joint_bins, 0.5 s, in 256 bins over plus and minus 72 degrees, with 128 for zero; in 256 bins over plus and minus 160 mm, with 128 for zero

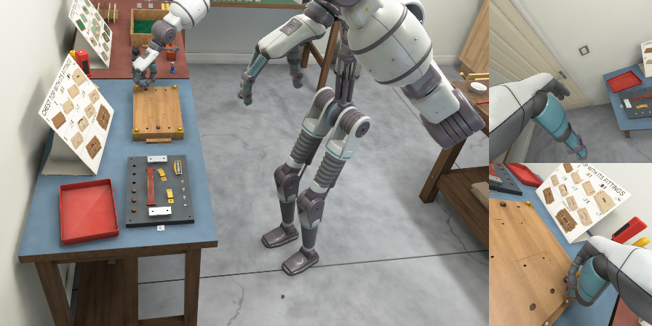R joints 52 81 -71 96 72 -25 12, 589 -565 862, 1 0 -100, 98 18 1, 0, tips 24 48 134, 28 65 136, 9 54 86. L joints 90 65 -42 103 73 -98 29, 646 427 1415, 0 0 -100, -100 0 0, 119, tips 21 14 152, 30 -130 154, 6 -130 154. Torso joints 555. Base. Camera 1181 1109 1906, -45 -63 -64, -86 51 10

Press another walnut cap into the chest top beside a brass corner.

130 127 124 127 127 130 129 0 128 128 128 128 128 128 128 128 128 128 128 128 128 128 128 128 255 128 128 128 128 128 128 128 128 128 128 128 128 128
